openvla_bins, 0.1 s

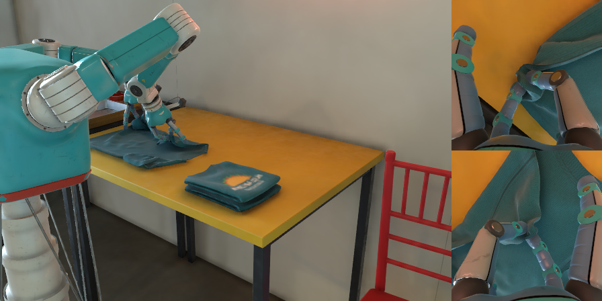R -187 -47 1468, 29 71 64, -57 66 -48, 1, tips 0 -8 121, 76 0 122, 0 6 120, -75 0 122. L -321 -119 1688, 13 87 48, 78 21 -59, 1, tips 0 8 122, 75 0 122, 0 -6 121, -76 0 122. Base. Camera 534, -1 -93 -36

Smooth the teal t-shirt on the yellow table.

127 130 128 129 129 127 0 128 128 128 128 128 128 128 128 128 128 128 128 127 129 128 128 128 128 0 128 128 128 128 128 128 128 128 128 128 128 128 128 128 128
